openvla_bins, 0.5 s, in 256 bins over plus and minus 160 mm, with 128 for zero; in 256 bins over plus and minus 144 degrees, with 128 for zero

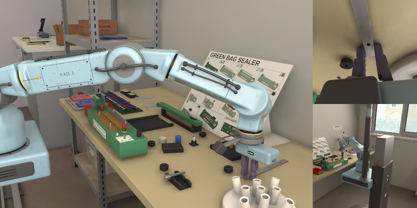R 239 181 831, 0 96 27, 58 22 -78, 16. Base. Camera 417, 0 -96 -28

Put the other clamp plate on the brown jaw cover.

128 129 127 128 128 128 1 128 128 128
